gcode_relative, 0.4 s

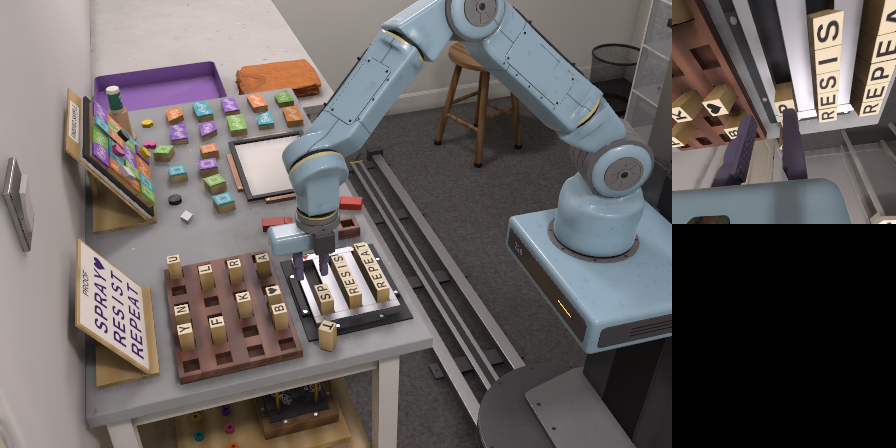R 605 61 69, 1 1 -100, -100 -3 -1, 28. Base. Camera 779 939 794, -18 -79 -58, -97 25 -3

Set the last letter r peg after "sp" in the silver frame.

G91 G1 X62.8 Y-50.5 Z0.6 A-0.5 B-0.1 C0.0 S28.5
